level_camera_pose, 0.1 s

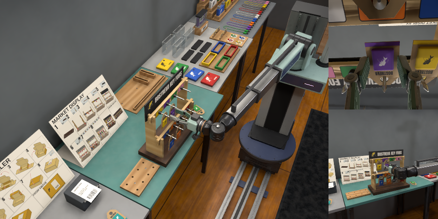R 61 1116 1156, -85 0 52, -52 0 -85, 45. Base. Camera 2148, 0 68 73, 100 0 0
R515779539415500552448500415045 B500500500

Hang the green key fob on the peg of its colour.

R522779535416502554446498416045
